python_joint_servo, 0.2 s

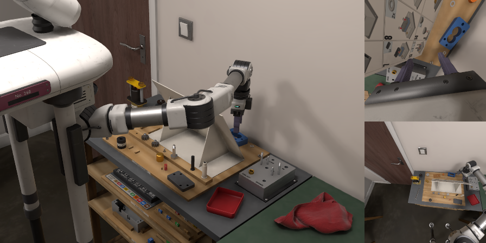R joints 56 98 -94 79 -81 88 -97, 816 -168 146, 0 0 -100, 87 50 0, 64. Torso joints 669. Base. Camera -409 -1055 1018, 63 60 -50, 69 -72 0
arm.servo_j([0.972, 1.714, -1.639, 1.376, -1.420, 1.533, -1.698])
arm.gripper.move(0.064)
torso.move(0.669)
base.move(0.000, 0.000, 0.000)

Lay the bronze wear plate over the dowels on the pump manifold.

arm.servo_j([0.890, 1.709, -1.645, 1.377, -1.415, 1.520, -1.537])
